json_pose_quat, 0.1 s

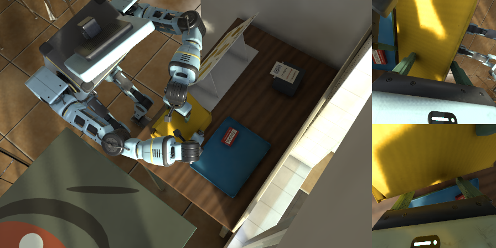R 625 -26 901, -26 40 -88, 0 91 42, 104. L 511 14 996, -8 -1 -100, -100 0 8, 88. Base. Camera 956 -380 2269, -28 27 -92, 79 61 -6
{"right": {"position": [0.625, -0.026, 0.901], "rotation": [0.126, 0.029, -0.969, -0.211], "gripper": 0.104}, "left": {"position": [0.511, 0.014, 0.996], "rotation": [0.032, 0.706, -0.707, -0.026], "gripper": 0.088}, "base": [0.000, 0.000, 0.000]}

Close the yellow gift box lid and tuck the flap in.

{"right": {"rotation": [0.127, 0.029, -0.969, -0.210]}, "left": {"position": [0.519, 0.013, 0.991], "rotation": [0.020, 0.707, -0.707, -0.018], "gripper": 0.082}}
